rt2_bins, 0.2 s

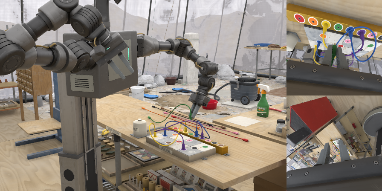R 358 -362 501, 37 47 -80, -70 -42 -57, 24. L 334 436 145, -26 -47 -84, 86 -51 2, 13. Base. Camera 882 -1325 659, -42 88 -21, 90 43 -2

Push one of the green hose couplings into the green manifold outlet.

0 128 128 128 128 128 128 199 129 124 100 129 129 128 255 128 128 128
